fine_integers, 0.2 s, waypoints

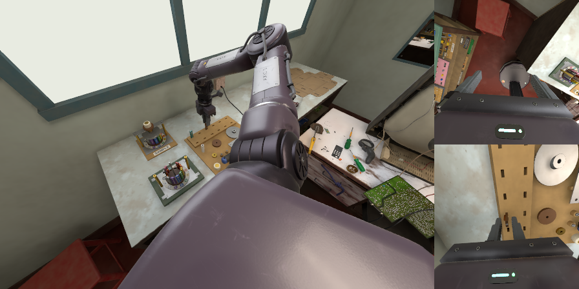R 411 -584 73, 0 1 -100, -91 41 0, 22. L 494 179 336, 0 0 -100, 0 -100 0, 110. Base. Head -63 50. Camera 90 -71 612, 28 -57 -77, -89 -45 0
41091,-58436,7257,-17076,26322,81,2174,49448,17928,33553,-31403,-7,37,11000,0,0,0,-11064,8799

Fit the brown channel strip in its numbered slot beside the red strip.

41091,-58436,6857,-17251,26184,-29,0,49471,17999,33531,-31414,-6,20,11000,57,15,9,-10897,8746
